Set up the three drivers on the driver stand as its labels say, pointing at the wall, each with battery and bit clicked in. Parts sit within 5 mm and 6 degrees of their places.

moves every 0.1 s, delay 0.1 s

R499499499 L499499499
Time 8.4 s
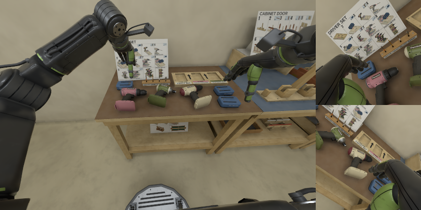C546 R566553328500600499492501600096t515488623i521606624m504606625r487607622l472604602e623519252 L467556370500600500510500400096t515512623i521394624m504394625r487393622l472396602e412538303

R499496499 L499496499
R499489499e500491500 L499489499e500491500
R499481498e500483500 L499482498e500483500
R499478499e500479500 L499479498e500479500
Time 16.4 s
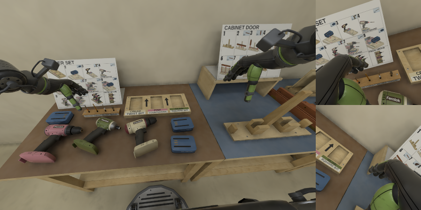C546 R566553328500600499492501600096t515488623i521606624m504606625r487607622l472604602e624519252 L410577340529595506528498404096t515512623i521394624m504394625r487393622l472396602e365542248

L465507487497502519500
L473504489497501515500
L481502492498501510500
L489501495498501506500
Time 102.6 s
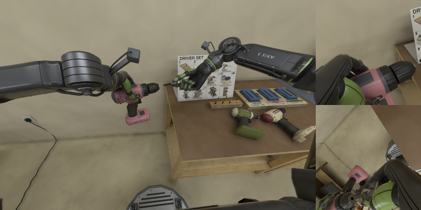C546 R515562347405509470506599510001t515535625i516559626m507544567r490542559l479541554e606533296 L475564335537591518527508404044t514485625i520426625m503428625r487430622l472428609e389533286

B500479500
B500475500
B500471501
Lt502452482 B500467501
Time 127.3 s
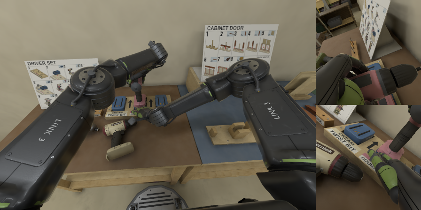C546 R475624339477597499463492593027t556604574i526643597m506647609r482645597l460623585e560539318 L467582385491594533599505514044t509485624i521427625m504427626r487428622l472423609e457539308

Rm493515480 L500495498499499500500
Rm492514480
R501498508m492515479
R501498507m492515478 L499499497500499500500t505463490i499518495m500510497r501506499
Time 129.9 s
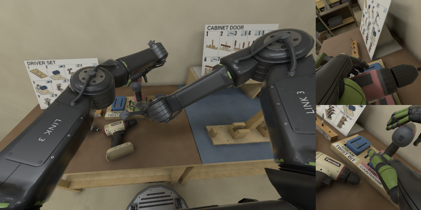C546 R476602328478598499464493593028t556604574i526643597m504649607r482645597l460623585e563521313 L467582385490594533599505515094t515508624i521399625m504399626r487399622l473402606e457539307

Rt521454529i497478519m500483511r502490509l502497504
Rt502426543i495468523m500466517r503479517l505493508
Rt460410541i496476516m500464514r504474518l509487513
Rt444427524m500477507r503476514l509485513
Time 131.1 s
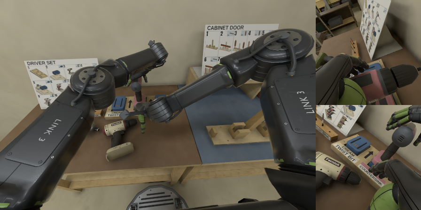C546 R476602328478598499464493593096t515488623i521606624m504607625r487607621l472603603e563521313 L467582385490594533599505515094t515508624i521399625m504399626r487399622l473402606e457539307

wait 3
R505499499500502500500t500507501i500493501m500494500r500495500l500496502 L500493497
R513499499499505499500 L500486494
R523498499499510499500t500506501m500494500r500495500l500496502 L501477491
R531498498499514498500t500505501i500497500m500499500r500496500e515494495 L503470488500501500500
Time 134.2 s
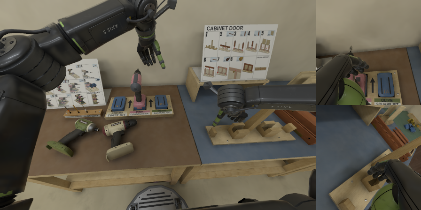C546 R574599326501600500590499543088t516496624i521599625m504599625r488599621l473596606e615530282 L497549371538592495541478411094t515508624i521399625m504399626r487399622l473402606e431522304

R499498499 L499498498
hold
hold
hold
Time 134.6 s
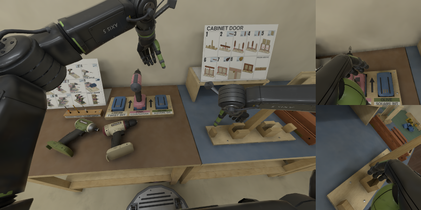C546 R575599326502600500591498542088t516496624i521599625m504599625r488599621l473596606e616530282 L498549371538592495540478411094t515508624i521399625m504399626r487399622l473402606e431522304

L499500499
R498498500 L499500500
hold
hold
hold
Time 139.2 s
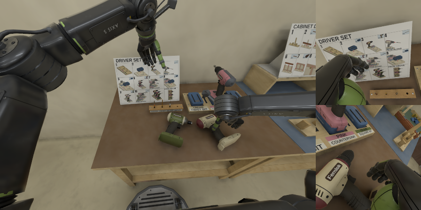C546 R575611326501600500591499541073t515504624i521591625m504592625r488593621l473589609e615535285 L498549371538592495540478411094t515508624i521399625m504399626r487399622l473402606e432522304

R500530499t500505500i500494500m500495500r500495500l500501499e499522506
R499526499t500505500i500494500m500495500r500495500l499503498e498516506
R499516499t500505500i500494500m500495500r500495500l499503498e498510504
R499506499t500504500i500495500m500495500r500495500l499508498
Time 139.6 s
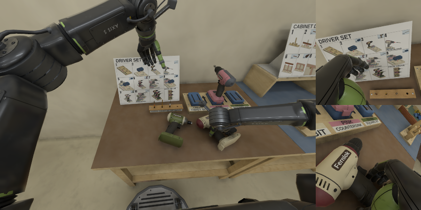C546 R575625325500600500592500540059t515511624i521583625m504585625r488586621l474582611e614544288 L498550371538592495540478411094t515508624i521399625m504399626r487399622l473402606e431522304

Rt500504500i500495500m500495500r500495500
Rt500504500i500495500m500495500r500495500
Rt500504500i500495500m500496500r500495500
Rt500504500i500496500m499496500r500495500
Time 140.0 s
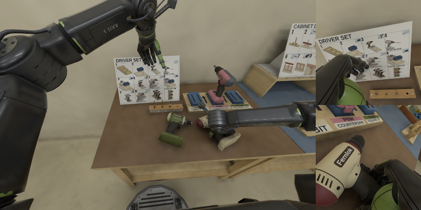C546 R575627325500600500592500540048t515515624i521577625m505579625r488580621l473589609e614545288 L498549371538592495540478411094t515508624i521399625m504399626r487399622l473402606e432522304

Rt500504500i500496500m499496500r500495500
Ri500496500m500496500r500495500
Rt500503500i500496500m500496500r500495500
Rt500503500i500496500m500496500r500495500
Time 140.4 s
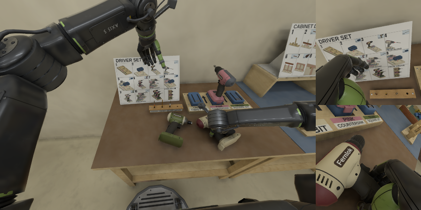C546 R575627325500600500592500540038t515520624i521572625m504574625r488574621l473590609e614545288 L498549371538592495540478411094t515508624i521399625m504399626r487399622l473402606e432522304

Rt500503500i500496500m500496500r500495500
Rt500499500i500496500m500496500r500495500
Rt500497500i500496500m500496500r500495500
Ri500501500m500496500r500495500
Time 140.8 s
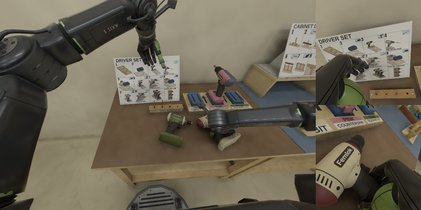C546 R575627325500600500592500540031t515522624i521567625m504569625r488568621l473590609e614545288 L498549371538592495540478411094t515508624i521399625m504399626r487399622l473402606e432522304

Ri500501500m500496500r500495500
Rm500496500r500495500
Rm500496500r500495500
Rm500496500r500495500
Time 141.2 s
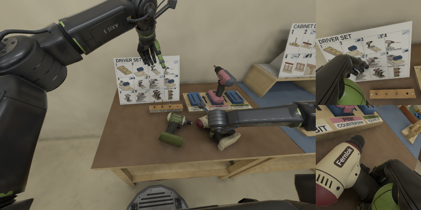C546 R575627325500600500592500540032t515519624i521567625m504564625r488562622l473590609e614545288 L498549371538592495540478411094t515508624i521399625m504399626r487399622l473402606e432522304

Rm500496500r500495500
Rm500496500r500495500
Rm500496500r500499500
Rm500496500
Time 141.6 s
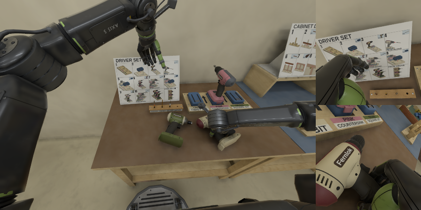C546 R575627325500600500592500540029t515519624i521567625m504560625r488557622l473590609e614545288 L498549371538592495540478411094t515508624i521399625m504399626r487399622l473402606e432522304

Rm500495500
Rm500495500
Rm500494500
Rt500502500i500499500m500499499
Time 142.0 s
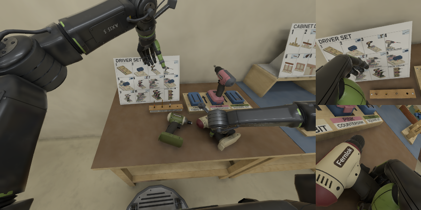C546 R575627325501600500592500540027t515519624i521567625m504556626r488557622l473590609e614545288 L498549371538592495540478411094t515508624i521399625m504399626r487399622l473402606e432522304

Rt501520496i499490498m501495497r500497499
Rt503536488i499482494m501491494r500495498l500499500
Rt505542481i499478491m501487493r500494497l500498501
Rt504538483r501494497l500497501
Ri500478492m501486494r501494498l500496501
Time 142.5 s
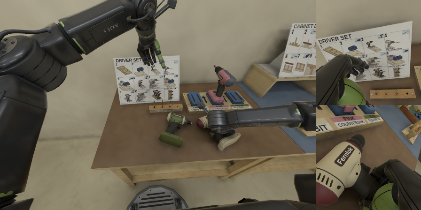C546 R575627325501600500591500540015t516529623i520563624m504554625r488556621l473589609e614545289 L498549371538592495540478411094t515508624i521399625m504399626r487399622l473402606e432522304

Ri500478492r501495498l500497501
Rl500499500
Rm499487493r500495498
Rt502537483l499501500
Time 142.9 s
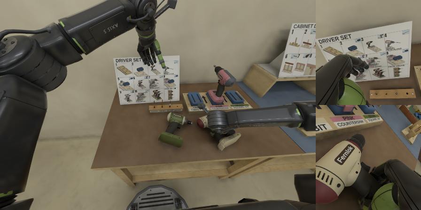C546 R575627325501600499592500540015t517529623i522563624m507553625r488555621l474587610e614545289 L498549371538592495540478411094t515508624i521399625m504399626r487399622l473402606e431522304

hold
hold
hold
R499495500
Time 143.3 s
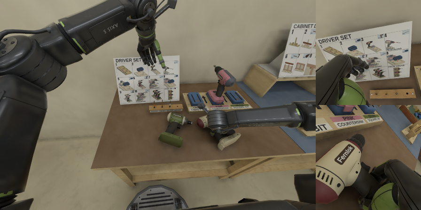C546 R575627325501600499592500540014t518529623i522563624m507553625r488555621l474587610e614545289 L498549371538592495540478411094t515508624i521399625m504399626r487399622l473402606e431522304

hold
R499495499
Rt501536484
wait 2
R499493499 L500498498
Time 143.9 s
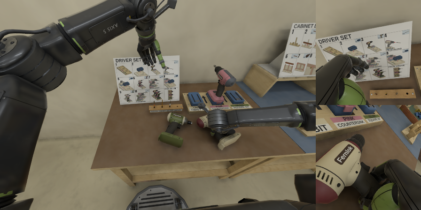C546 R575627325500600499592500540014t517529623i522563624m507553625r488555621l474587610e614545288 L498549371538592495540478411094t515508624i521399625m504399626r487399622l473402606e431522304

R499488499 L502498497
R499479499 L503498497500501500500
R499470499 L504498497
R497461500503500500500 L502498497501501499500
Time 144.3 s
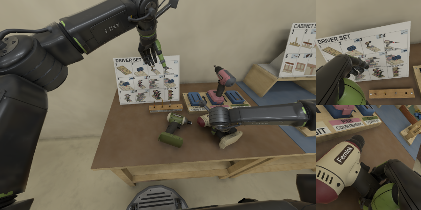C546 R575622325500600499592500540015t517529623i522564624m507553625r488555621l474588610e614543287 L499549370538592494540478411094t515508624i521399625m504399626r487399622l473402606e432522304

R493461501505500501500 L500499497
R486464505509501503500
R480467507513501505500
R476468509516501506500
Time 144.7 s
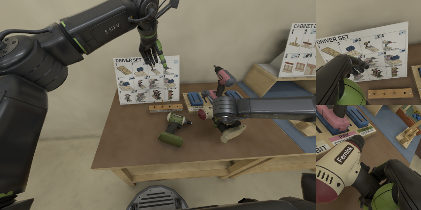C546 R571608327497600506592501539015t517529623i522564624m507553625r488555621l474588610e616539284 L500549370539592495539478410094t515508624i521399625m504399626r487399622l473402606e432522304

R473470510517501507500e492490507
R471472511518501508500e489490510
R470475511518501508500t500535484m498486492r501495498l499502499e488493512
R468480511518502507500e484495518 L499499498500500500500
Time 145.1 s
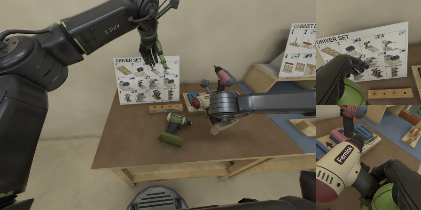C546 R559598333486594530592502538014t517529623i522564624m507553625r488555621l474588610e613536287 L500549370539592495539478410094t515508624i521399625m504399626r487399622l473402606e432522304

R466485510518502507500e480498522
R464488511518501508500e474500524
R463491511518501508500e470502526
R463492511518501507500e466503527 L498498498
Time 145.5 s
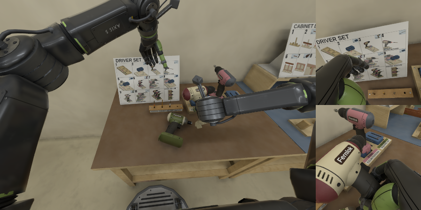C546 R544593339477582552593503537014t517529622i522564624m506553625r488554621l474587610e604534297 L500549370539592494539478410094t515508624i521399625m504399626r487399622l473402606e432522304

R463492511518502507500e462497526
R462492511518502508500e457490524
R462491512518501507500e453487521
R463492512517501507500e449487517
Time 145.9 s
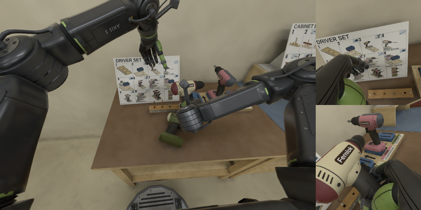C546 R528591345470563571593505535014t517529622i522564624m506553625r488554621l474587610e588533308 L500549370539592494539478410094t515508624i521399625m504399626r487399622l473402606e432522304

R463493511517502507500e447488515
R463492511517502507500t501535485m499487493l498503499e444490511
R463492512516501507500e449495508
R468489515513501505500e461499504
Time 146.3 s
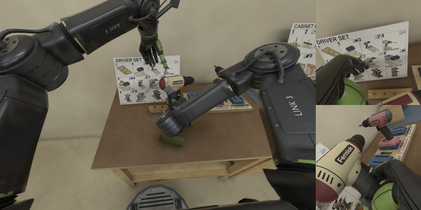C546 R510587353465537586593507535014t517529622i522563624m508553625r488554621l474587610e560528316 L500549370539592494539478410094t515508624i521399625m504399626r487399622l473402606e433522304

R476485518510501503500i498480493m497485492l498504499e477500502
R486484517506500502500e489497499
R494485513
R499489508i499478492m499488494l500501500
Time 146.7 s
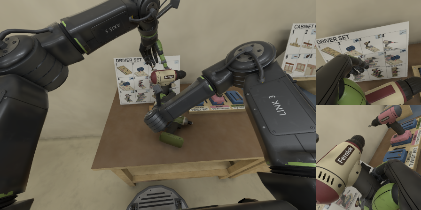C546 R502583360464527589593508535014t515529622i521564624m505553625r488554621l473590609e554528316 L500549370539592494539478410094t515508624i521399625m504399626r487399622l473402606e433522303

R501492502
Rm501490495
Ri501477491m503493497
hold
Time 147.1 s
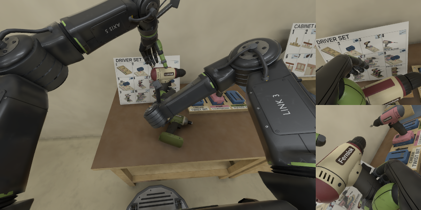C546 R502581362464528589593508535014t514530622i519564625m503552625r488553621l473590609e555526315 L500549370539592494539478410094t515508624i521399625m504399626r487399622l473402606e433522303

Rm501491496r500497499l499500500
R500497498501500498500t504534486m501490495
R501498498
R501499497
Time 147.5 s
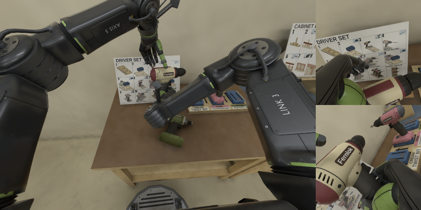C546 R502581362464527589593507535014t514530622i521564624m503553625r488554621l473590609e555526315 L500549370539592494539478410094t515508624i521399625m504399626r487399622l473402606e433522303

Rr501495498l498499500
hold
hold
L503503497499500500500t500494500i500506500m500509499r500505500l500504502
Rr500496498l497499500 L507508495498500500500
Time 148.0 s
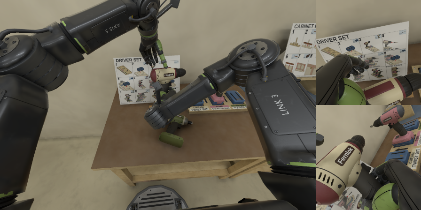C546 R503582361464527589593507535014t514530622i521563624m503553625r488554621l473588609e555527316 L500549370539592494539478410094t515508624i521399625m504399626r487399622l473402606e433522303

L510514494498499500500t500494500i500506500m500504500
L511518494498499500500i500501500m500501500r500505500
L510519494t500492501i500505501m500503501
L509519495499500500500t500499500i500501500m499500500
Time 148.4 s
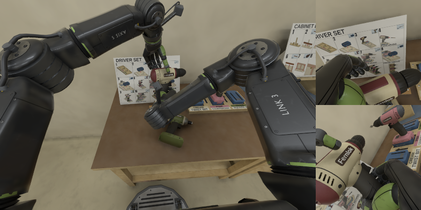C546 R503582361464527589593507535014t514530622i521563624m503553625r488554621l473587609e555526316 L504555368539592492540475412081t515501624i521406625m504406625r487404622l473406608e435524305

R499496498 L506515497t500492500i500505500m500502500
L504510497t500502500i500499500m500500499
L502504497t500501500i499500500m500501500
L500500498i500499500
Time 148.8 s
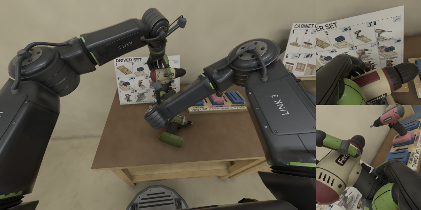C546 R502582361464527589593507535014t514530622i521563624m503553625r488554621l473587609e555526315 L507562367539592491540474412072t515495625i521409625m504408625r487407622l473406608e436527306

hold
Rt505534486l497500500
Lt500496500i500504500m500505500r500505500l500504502
L499499498501500500500
L499499498502500500500i500505500m500505500r500505500
Lt500497500i500505500m500505500r500505500l500506500
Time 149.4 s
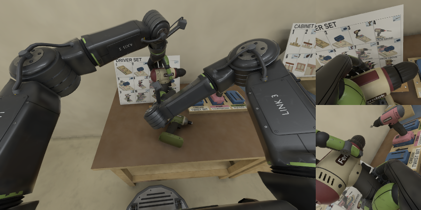C546 R502582361464527589593507535014t514530622i521564624m503553625r488554621l473586609e555526315 L507563367539592491540475412069t515495625i521411625m504412625r487411622l473410609e436528306

Lt500497500i500505500m500505500r500505500
Lt500497500i500505500m500505500r500505500l499505500
Lt500496500i500505500m500505500r500505500l499505500
Lt500496500i500505500m500505500r500505500l500506500
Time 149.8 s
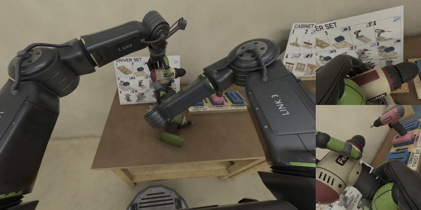C546 R502582361464527589593507535014t514530622i521564624m503553625r488554621l473586609e555526316 L507563367539592492540476411061t515492625i521417625m504417625r487417622l473416609e435528306

Lt500496500i500505500m500505500r500505500l500505500
Lt500496500i500505500m500505500r500505500l500506500
Lt500496500i500505500m500505500r500505500l500506500
Rt506533486l496501500 Lt500500499i500500499m500505500r500505500l500506500
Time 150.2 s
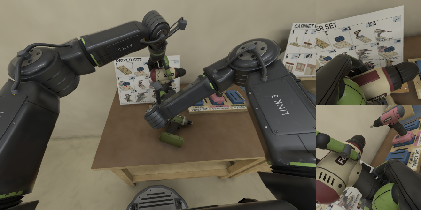C546 R502582361464527589593507535014t514530622i521563624m503553625r488554621l473586609e555526316 L507563367539592492540476411051t515488625i521422626m504423625r487423622l473422609e435528306

Lt500492499i500504499m500502499r500505500l500502500
Lt502473495i500513498m500506498l500501500
Lt504457487i499522495m500509496l500502500
Lt504454484i499524494m500512496r501507498
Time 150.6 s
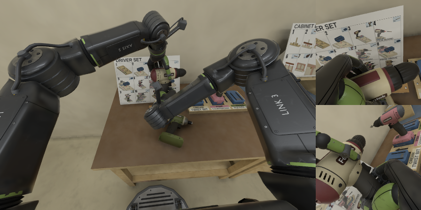C546 R502582361464527589593507535013t515530622i521563624m503552625r488554621l472586609e555526316 L507563367539592492539476411047t515487624i521424625m504425625r487428622l472426609e436528306

L499498498t504454484i499527493m500514496l500503500
Lm501515496
L499498498500499500500l501503500
R500497498500501499500 Lm501514496
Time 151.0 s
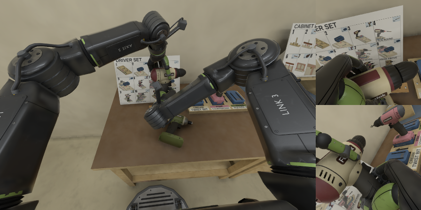C546 R502582361464527589593507536013t516530622i521564624m503552625r488554621l472586609e555526315 L507563367539592492539476411045t516485624i521424625m504426625r488429621l472427609e435528306

Rt504533487r501496499l498501500
R500497499
hold
hold
R500499499500500500500t502517495i500489497m501495498r500498499l499500500
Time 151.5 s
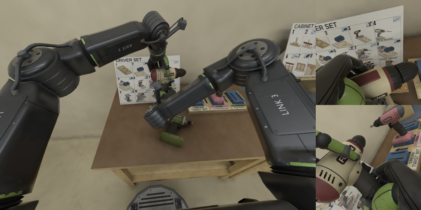C546 R502582361464527589593507535013t516530622i521563624m503552625r488554621l472587609e555526316 L507563367539592492540476411045t516485624i521425625m504426625r488429621l473427609e435528306

Rt500500499i500499500m500499500r499500500l500499500
Rt500498500i500502500m500502500r500502500l500501500
Rt500497500i500504500m500504500r500504500l500503500
Rt500490501i500511500m500517499r499517500l500507498 Lt503453483
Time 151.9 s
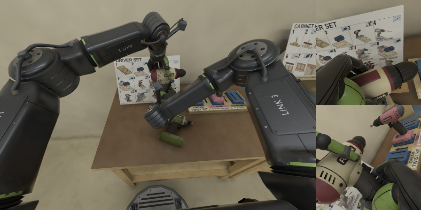C546 R503582362464527589593508535018t515527622i520566624m503554625r488555621l472588609e555527316 L507564367539592492540476412045t516485624i521424625m504426625r488429621l473427609e435528306

Rt500475501i500526500m500536498r500529500l500513495
Rt500472502i501535499m500530501r500534500l499514493
Rt500483501i501533497m501521501l500510495
Ri502523495m501510500
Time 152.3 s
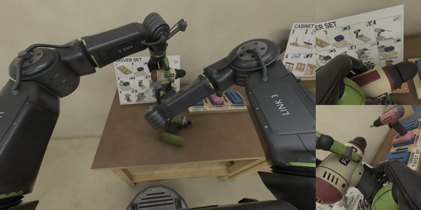C546 R502581362464527589593508535074t515502624i521596625m503586625r488587622l472602604e555527316 L507564367538592493540476412045t516485624i521424625m504426625r488429621l473428609e435528306

Ri500498501l501499501
Ri500487503l500496502
Rm500501500l500494503
Ri500492501l500494503
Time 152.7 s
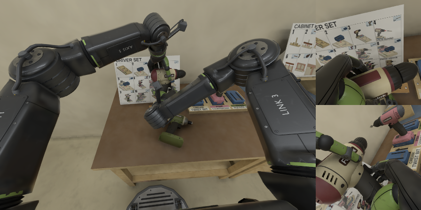C546 R503582362464528589593508535080t515500624i521596625m504594625r488593622l473598605e555526316 L507564367538592493540476411045t515485624i521424625m504426625r488429621l473427609e435528306

Rl500497502
hold
hold
hold
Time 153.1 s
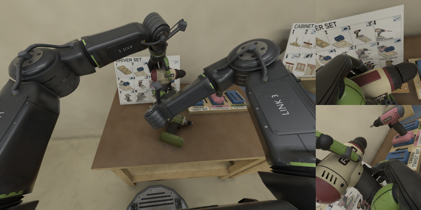C546 R503582362464528589593508535079t515500624i521593625m504594625r488593622l473595607e555526316 L507564367538592493540476411045t515485624i521424625m504426625r488429621l473427609e435528306

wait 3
R501497494
R504495488
R507493481
R510491473
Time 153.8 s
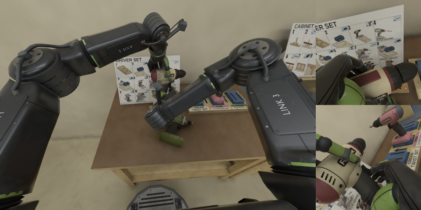C546 R503581359464528589593508535079t515500624i521593625m504594625r488593622l473595607e555526315 L507564367538592493540476411045t515485624i521424625m504426625r488429621l473427609e435528306

R510491472
R508492478
R504495486
R501497494
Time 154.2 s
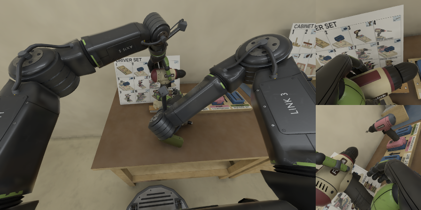C546 R507578349464528589593508535079t515500624i521593625m504594625r488593622l473595607e558524315 L507564367538592493540476411045t515485624i521424625m504426625r488429621l473427609e435528306

hold
hold
Ri500501500m500499500
Rt500497500i498504500m500488499r500493500l500498501
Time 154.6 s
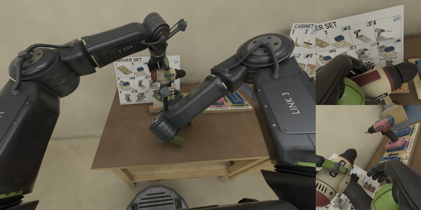C546 R508578348464528589593508535079t515500624i521593625m504594625r488593622l473595607e558524314 L507564367538592493540476411045t515485624i521424625m504426625r488429621l473427609e435528306

Rt500493500i496508500m500462482r500468491l502480504
Rt500489499i495510499m501455463r501450467l506454493 Lt502454483l500502500
Rt500491499i496508499m502467456r502457452l507446467
Rm502486470r501479456l503465451
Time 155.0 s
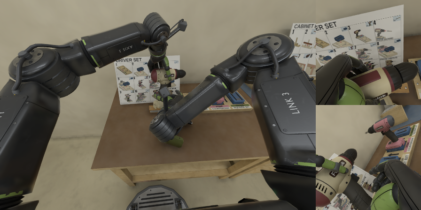C546 R508578348464528589593508535071t515491624i517604625m505551599r489551602l477561607e558524314 L507564367538592493540476411045t515485624i521424625m504426625r488429621l473427609e435528306

Rm501496488l501489464
Rt500499500m500498493r501500491l500502482
hold
Rl500501497
